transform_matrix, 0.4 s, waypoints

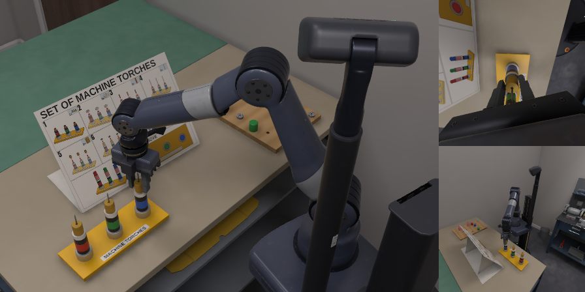R 412 336 125, 1 1 -100, -84 -54 -1, 30. Base. Camera -514 693 1147, 62 -40 -67, -54 -84 0
matrix: 0.538 -0.843 0.007 0.412 -0.843 -0.538 0.005 0.336 0.000 -0.009 -1.000 0.125; gripper: 0.030
base: 0.000 0.000 0.000

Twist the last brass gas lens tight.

matrix: 0.999 -0.042 0.006 0.412 -0.042 -0.999 0.008 0.336 0.006 -0.008 -1.000 0.125
